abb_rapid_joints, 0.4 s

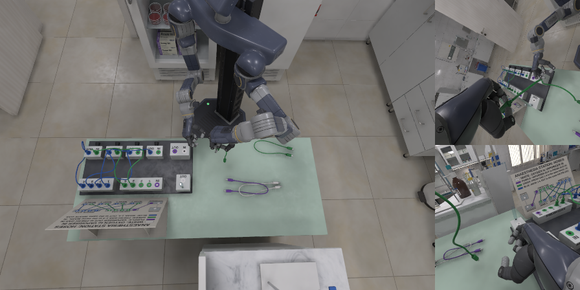R joints -72 21 33 102 8 -63 44, 391 212 893, -14 77 -62, 99 17 -1, 17, tips 17 25 106, 17 69 108, 6 44 74, -10 40 66, -21 39 59. L joints 70 92 -37 81 109 -107 -57, 436 356 1164, 33 9 -94, -25 97 0, 2, tips 18 -34 106, 18 -57 108, 7 -45 62, -10 -43 56, -22 -42 51. Torso joints 512. Base. Camera 676 531 1963, -29 -21 -93, -68 73 4
T_ROB_R: MoveAbsJ [-72.2,21.3,32.6,101.9,7.5,-62.7,44.0], vmax, fine, tool0;
T_ROB_R: g_MoveTo 17.0;
T_ROB_R: Set_thumb [16.8,24.6,106.4];
T_ROB_R: Set_index [17.1,69.5,107.8];
T_ROB_R: Set_middle [6.4,43.7,74.2];
T_ROB_R: Set_ring [-9.8,40.1,66.3];
T_ROB_R: Set_little [-21.1,39.0,59.1];
T_ROB_L: MoveAbsJ [69.6,92.0,-37.4,81.3,109.4,-107.1,-57.0], vmax, fine, tool0;
T_ROB_L: g_MoveTo 2.2;
T_ROB_L: Set_thumb [18.2,-33.9,106.1];
T_ROB_L: Set_index [18.5,-56.8,107.6];
T_ROB_L: Set_middle [6.6,-45.4,62.3];
T_ROB_L: Set_ring [-9.9,-43.3,55.8];
T_ROB_L: Set_little [-22.4,-42.3,50.6];
Set_torso [511.8];
Set_base [0.0,0.0,0.0];

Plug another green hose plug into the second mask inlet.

T_ROB_R: MoveAbsJ [-74.7,21.3,30.7,87.6,9.5,-48.1,42.2], vmax, fine, tool0;
T_ROB_R: Set_thumb [16.9,24.5,106.4];
T_ROB_R: Set_middle [6.4,43.7,74.3];
T_ROB_R: Set_ring [-9.8,40.2,66.4];
T_ROB_R: Set_little [-20.9,39.0,59.2];
T_ROB_L: MoveAbsJ [75.2,91.0,-45.5,85.4,113.4,-100.1,-60.5], vmax, fine, tool0;
T_ROB_L: g_MoveTo 0.0;
T_ROB_L: Set_thumb [19.1,-41.2,103.0];
T_ROB_L: Set_index [20.5,-48.8,102.6];
T_ROB_L: Set_middle [6.6,-45.4,62.6];
T_ROB_L: Set_ring [-9.9,-43.4,55.7];
T_ROB_L: Set_little [-22.1,-42.4,50.5];
